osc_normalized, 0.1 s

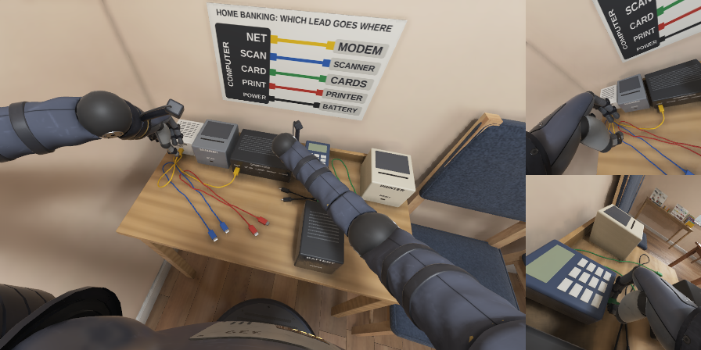R 581 -96 41, 15 -2 -99, -11 -99 0, 7, tips 10 37 124, 22 57 125, 10 59 125, -10 43 56, -22 42 51. L 480 291 258, 4 -13 -99, -96 -27 0, 24, tips 15 -27 124, 24 -66 125, 7 -66 125, -10 -40 66, -21 -39 60. Base. Head 9 54. Camera 119 10 686, 58 9 -81, 15 -99 0

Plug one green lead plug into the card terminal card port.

[-0.011, -0.001, 0.000, 0.000, 0.000, 0.000, 0.81, -0.002, -0.014, 0.000, -0.004, 0.009, 0.000, 0.002, 0.009, 0.001, 0.000, 0.000, 0.000, 0.000, 0.000, 0.000, 0.000, 0.000, 0.000, 0.000, 0.000, 0.000, 0.51, 0.000, 0.000, 0.000, 0.000, 0.000, 0.000, 0.000, 0.000, 0.000, 0.000, 0.000, 0.000, 0.000, 0.000, 0.000, 0.002, 0.000, 0.002, 0.000, 0.000]
